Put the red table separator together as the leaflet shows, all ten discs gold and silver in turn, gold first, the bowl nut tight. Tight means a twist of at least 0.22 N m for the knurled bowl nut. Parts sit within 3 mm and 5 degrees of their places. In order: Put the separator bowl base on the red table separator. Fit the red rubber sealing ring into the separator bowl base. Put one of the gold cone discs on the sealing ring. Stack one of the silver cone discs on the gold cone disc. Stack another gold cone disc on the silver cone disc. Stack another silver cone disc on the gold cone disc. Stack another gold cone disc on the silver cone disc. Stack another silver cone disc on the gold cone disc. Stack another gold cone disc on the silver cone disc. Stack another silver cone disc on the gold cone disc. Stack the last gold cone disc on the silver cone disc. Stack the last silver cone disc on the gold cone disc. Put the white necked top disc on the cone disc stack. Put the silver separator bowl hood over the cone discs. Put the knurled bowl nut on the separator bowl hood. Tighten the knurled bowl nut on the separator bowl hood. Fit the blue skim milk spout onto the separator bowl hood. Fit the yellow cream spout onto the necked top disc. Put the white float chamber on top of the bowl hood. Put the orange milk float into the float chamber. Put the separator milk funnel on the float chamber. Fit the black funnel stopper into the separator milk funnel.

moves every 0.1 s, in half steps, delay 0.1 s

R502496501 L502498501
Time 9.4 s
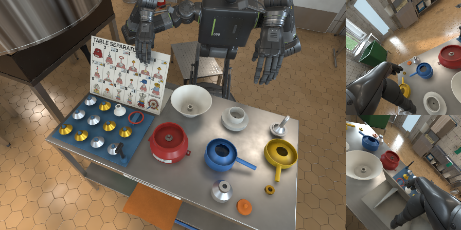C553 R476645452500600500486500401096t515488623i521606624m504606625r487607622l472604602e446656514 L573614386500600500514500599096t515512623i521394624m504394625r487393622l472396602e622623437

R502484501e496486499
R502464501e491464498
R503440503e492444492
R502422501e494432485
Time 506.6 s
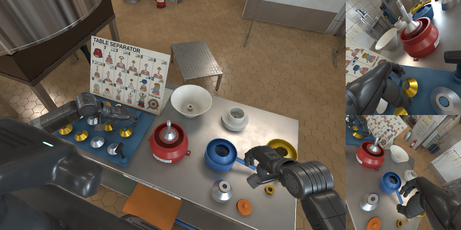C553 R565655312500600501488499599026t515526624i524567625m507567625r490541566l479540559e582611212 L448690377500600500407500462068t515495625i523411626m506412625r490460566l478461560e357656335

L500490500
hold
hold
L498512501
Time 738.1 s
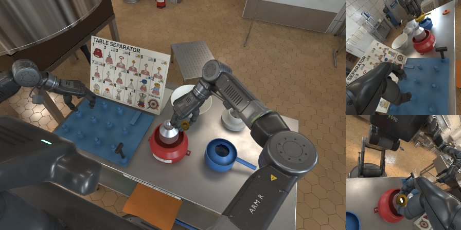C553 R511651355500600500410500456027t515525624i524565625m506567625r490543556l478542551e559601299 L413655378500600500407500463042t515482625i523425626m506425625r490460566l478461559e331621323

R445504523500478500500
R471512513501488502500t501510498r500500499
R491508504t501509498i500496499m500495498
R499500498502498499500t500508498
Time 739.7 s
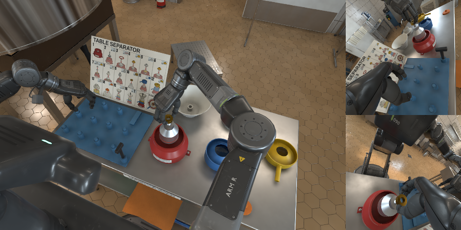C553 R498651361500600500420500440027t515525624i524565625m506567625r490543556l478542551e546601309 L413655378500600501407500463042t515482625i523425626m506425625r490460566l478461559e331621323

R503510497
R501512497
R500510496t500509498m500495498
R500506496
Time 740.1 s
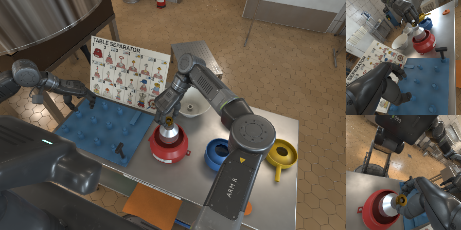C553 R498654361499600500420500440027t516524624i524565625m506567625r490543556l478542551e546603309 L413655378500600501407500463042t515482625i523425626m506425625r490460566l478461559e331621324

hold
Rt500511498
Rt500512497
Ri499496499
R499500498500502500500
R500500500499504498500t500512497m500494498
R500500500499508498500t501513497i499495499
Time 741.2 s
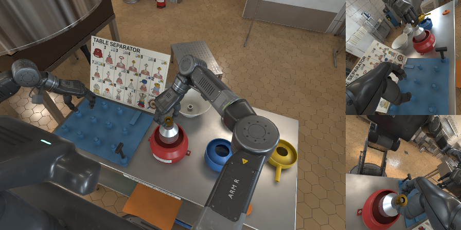C553 R498655361500600500413500451026t515525624i524565625m507567625r490543556l478542551e549603307 L413655378500600501407500463042t515482625i523425626m506425625r490460566l478461559e331621323

R501500497500602500500
R503500497501610502500e563456434
R501500497501610502500
R501500497501596502500
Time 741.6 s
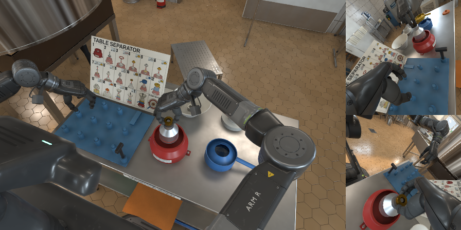C553 R498655361501600499401501516026t515525624i524565625m507567625r490543556l478542551e562597296 L413655378500600501407500463042t515482625i523425626m506425625r490460566l478461559e331621324

R499500498503580501500e492416471
R500500500500572500500
R500500500500562500500e442392492
R501500497500548500500
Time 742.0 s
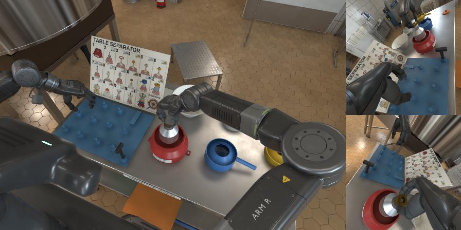C553 R497655361500600500430500571026t515525624i524565625m507567625r490543556l478542551e561579288 L413655378500600501407500463042t515482625i523425626m506425625r490460566l478461559e331621323

R501500497500538500500
R502500499500534500500
R502500499500534500500
R501500497500534500500e408442502
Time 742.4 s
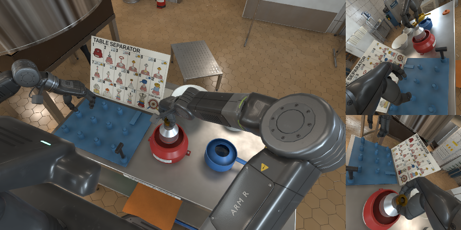C553 R497655361500600500455500589026t515525624i524565625m507567625r490543556l478542551e547561288 L413655378500600501407500463042t515482625i523425626m506425625r490460566l478461559e331621324

R501500497500534500500e440468502
R501500497498544501500e489498505
R502500499500562500500e523522512
R502500499500576500500e532542525
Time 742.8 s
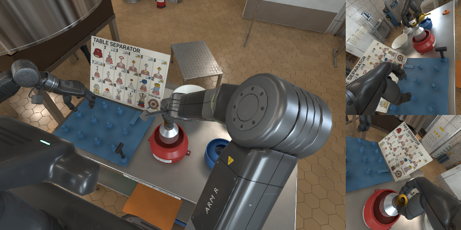C553 R497655361500600500475500597026t514525624i524565625m507567625r490543556l478542551e535554288 L413655378500600500407500463042t515482625i523425626m506425625r490460566l478461559e331621324

R502500499500588500500e524556540
R500498500500602500500e511570556
R500498500500612500500e499588570
R501498497500616500500e478584570
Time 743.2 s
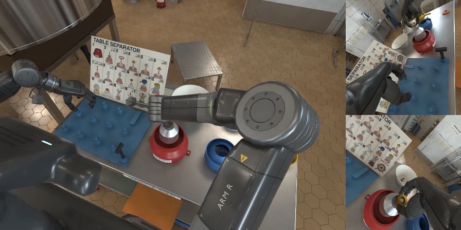C553 R498655361500600500541500591026t515525624i524565625m507567625r490543556l478542551e540564296 L413655378500600501407500463042t515482625i523425626m506425625r490460566l478461559e331621324

R500498496498616501500t503512498
R500498496498618501500
R498498494498618501500e444558548
R498498494498618501500t503511498e467600551
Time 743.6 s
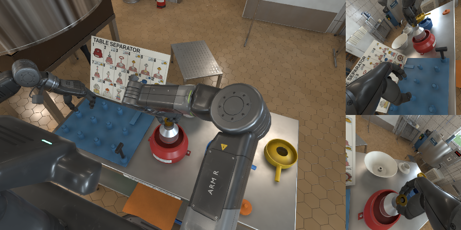C553 R498655362500600501592500540027t515525624i524565625m507568625r490543556l478542551e531577308 L413655378500600501407500463042t515482625i523425626m506425625r490460566l478461559e331621324

R500498496496604502500t503510498i499495499m499494499e480600539
R502498495496582502500t502509498i499496499m499495499e473556524
R499498494498566501500t502508498e470512511
R497498493498560501500i500496499e462486508
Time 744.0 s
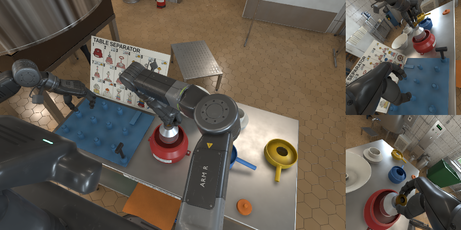C553 R498655362500600500591500458027t516525624i524566626m506568626r490543556l478542551e526593316 L414655378500600500407500463042t515482625i523425626m506425625r490460566l478461559e331621324

R498498496499544503500t501507499m500496499e466474501 Le500500500
R501498497501520502500r500500501l500500501
R501498497
Rt500507498
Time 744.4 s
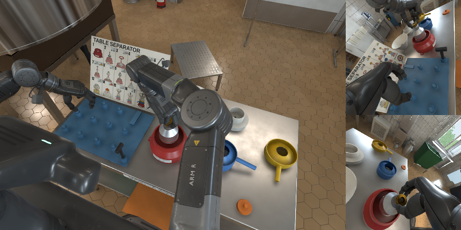C553 R498655361500600500574500432027t516525624i524566626m506568626r490543556l478542551e520589316 L413655378500600501407500463042t515482625i523425626m506425625r490460566l478461559e331621324

Rt500506499i499497499
Rt500503500i499499500m500498500
R501498497500498500500t501500500i500501500m500501500
R501498497500494500500t500499500e502508504
R501498497500488500500t500498500i500501500m500502500e506510504
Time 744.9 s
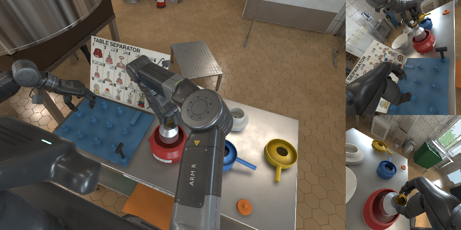C553 R498655361500600500574500433029t516524625i524567626m506569626r490543557l478542552e520589316 L413655378500600501407500463042t515482625i523425626m506425625r490460566l478461559e331621324

R501500497500476500500t500498500i500502500m500502500e513512501 Le500498500
R500500496500458500500t500496500i500503500m500503500e519512498
R500498496500432500500i500506500m500504500r500498503l501498502e538516493
R501496497501406502500t499498500r500499504l500499503e544490486
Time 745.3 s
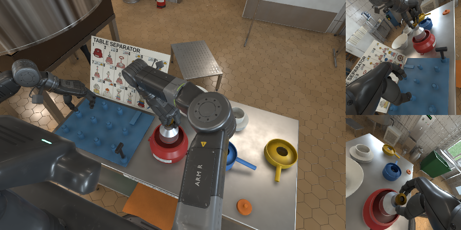C553 R498655361500600500585500447034t516522625i525570626m506571626r490543557l478542552e524592316 L413655378500600501407500463042t515482625i523425626m506425625r490460566l478461559e331621324

R502498499501390502500t499500500i499502500r500500504l501498505e546460474
R501498497502384499500m501500500r500500504
R501496497502386499500m501499499r500500502l500500503
R501498497500384500500r500500502l500500502
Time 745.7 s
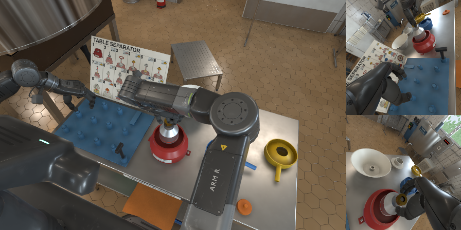C553 R497655361500600500595500530039t515520625i524574626m506574626r490542563l479539557e534587311 L413655378500600501407500463042t515482625i523425626m506425625r490460566l478461559e331621323

R503496497500384500500r500500502l500500502
R503498497500386500500
R501498497500388500500r500499501e583514441
R501500497501388502500e575518440
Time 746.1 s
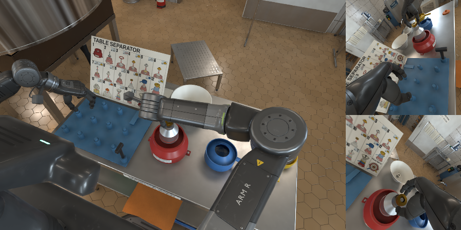C553 R498655361500600499540500592038t515520625i524574626m507573625r490542565l478539559e552586301 L413655378500600501407500463042t515482625i523425626m506425625r490460566l478461559e331621323

R502498499501398502500r500499501
R504496498501410502500r500499501
R502498499501420502500
R503500501499424503500
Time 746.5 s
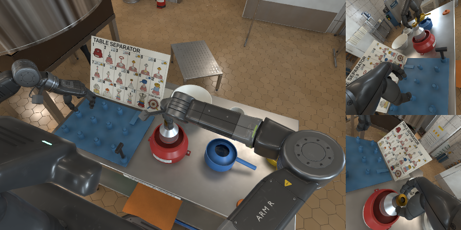C553 R497655361501600500469500595038t515520625i524574626m507573625r490540566l478539559e565590290 L413655378500600501407500463042t515482625i523425626m506425625r490460566l478461559e331621323

R503500501499426503500
R502498499501426502500
R502498499500422500500
R504498498500416500500
